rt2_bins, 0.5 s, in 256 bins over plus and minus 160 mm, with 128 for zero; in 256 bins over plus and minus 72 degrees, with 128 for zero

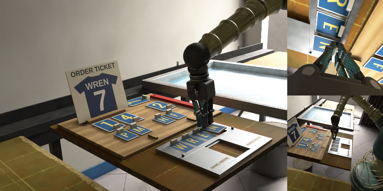R 624 -238 38, -10 -7 -99, 90 -42 -7, 9. Base. Camera 412 830 471, 36 -88 -30, -93 -36 -5

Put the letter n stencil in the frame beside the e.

0 126 127 123 134 119 128 254 128 128 128
